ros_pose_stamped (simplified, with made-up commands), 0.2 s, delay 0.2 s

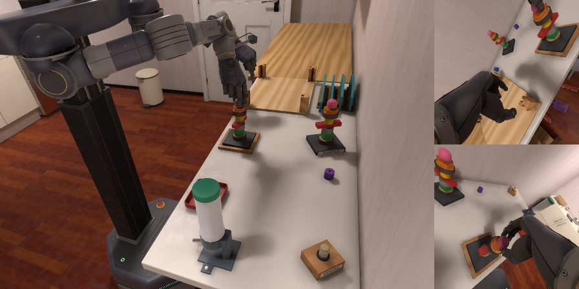R 450 104 171, 0 -1 -100, 59 -81 0, 19, tips 10 31 123, 25 65 125, 6 63 124, -10 43 56, -22 41 51. L 402 360 153, 9 19 -98, -90 43 0, 30, tips 15 -16 125, 15 -78 126, 6 -43 74, -10 -40 66, -22 -39 59. Base. Camera 719 -700 609, -33 74 -59, 93 36 -8
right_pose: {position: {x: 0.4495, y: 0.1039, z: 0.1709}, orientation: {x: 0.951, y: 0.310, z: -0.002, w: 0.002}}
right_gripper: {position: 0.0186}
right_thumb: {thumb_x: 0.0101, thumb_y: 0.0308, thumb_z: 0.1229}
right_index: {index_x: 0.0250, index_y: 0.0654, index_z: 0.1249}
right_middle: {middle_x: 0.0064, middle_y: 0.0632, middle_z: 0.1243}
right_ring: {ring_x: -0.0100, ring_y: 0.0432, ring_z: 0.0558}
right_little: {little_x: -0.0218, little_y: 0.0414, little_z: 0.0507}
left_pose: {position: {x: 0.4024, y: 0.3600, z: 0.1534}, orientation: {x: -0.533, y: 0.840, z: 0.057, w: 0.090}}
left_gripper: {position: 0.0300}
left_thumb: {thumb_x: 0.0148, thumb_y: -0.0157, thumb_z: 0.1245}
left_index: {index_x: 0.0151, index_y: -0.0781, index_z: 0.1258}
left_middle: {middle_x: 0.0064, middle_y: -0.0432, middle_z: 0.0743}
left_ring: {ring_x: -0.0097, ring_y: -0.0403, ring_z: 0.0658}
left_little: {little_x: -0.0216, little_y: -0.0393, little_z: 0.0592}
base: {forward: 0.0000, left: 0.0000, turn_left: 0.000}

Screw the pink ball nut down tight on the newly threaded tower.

right_pose: {position: {x: 0.4509, y: 0.1052, z: 0.1741}, orientation: {x: 0.946, y: 0.324, z: -0.001, w: 0.002}}
right_gripper: {position: 0.0218}
right_thumb: {thumb_x: 0.0095, thumb_y: 0.0283, thumb_z: 0.1229}
right_index: {index_x: 0.0253, index_y: 0.0674, index_z: 0.1247}
right_middle: {middle_x: 0.0062, middle_y: 0.0655, middle_z: 0.1244}
right_ring: {ring_x: -0.0102, ring_y: 0.0435, ring_z: 0.0556}
right_little: {little_x: -0.0214, little_y: 0.0414, little_z: 0.0507}
left_pose: {position: {x: 0.4026, y: 0.3604, z: 0.1532}, orientation: {x: -0.533, y: 0.840, z: 0.057, w: 0.090}}
left_gripper: {position: 0.0301}
left_thumb: {thumb_x: 0.0150, thumb_y: -0.0151, thumb_z: 0.1245}
left_index: {index_x: 0.0151, index_y: -0.0782, index_z: 0.1258}
left_middle: {middle_x: 0.0064, middle_y: -0.0432, middle_z: 0.0745}
left_ring: {ring_x: -0.0097, ring_y: -0.0402, ring_z: 0.0658}
left_little: {little_x: -0.0208, little_y: -0.0389, little_z: 0.0593}
base: {forward: 0.0000, left: 0.0001, turn_left: 0.000}
